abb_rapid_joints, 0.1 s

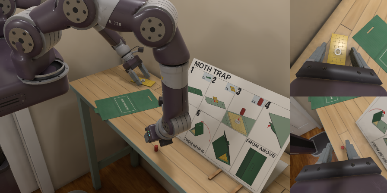R joints 49 62 27 85 52 43 8, 336 -326 77, 18 61 -77, 95 -30 -2, 44. L joints 4 98 6 37 63 44 58, 613 91 19, 24 -60 -76, -93 -37 0, 76. Torso joints 902. Base. Camera -108 -844 695, 51 66 -55, 78 -62 -1
T_ROB_R: MoveAbsJ [49.4,62.3,27.2,85.1,52.0,42.8,7.8], vmax, fine, tool0;
T_ROB_R: g_MoveTo 43.9;
T_ROB_L: MoveAbsJ [4.2,98.1,6.0,37.4,62.6,44.0,58.1], vmax, fine, tool0;
T_ROB_L: g_MoveTo 76.0;
Set_torso [902.1];
Set_base [0.0,0.0,0.0];

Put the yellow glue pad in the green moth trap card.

T_ROB_L: MoveAbsJ [4.2,98.4,5.7,37.2,62.3,44.0,58.5], vmax, fine, tool0;
T_ROB_L: g_MoveTo 48.0;
Set_base [-0.1,-0.1,0.0];
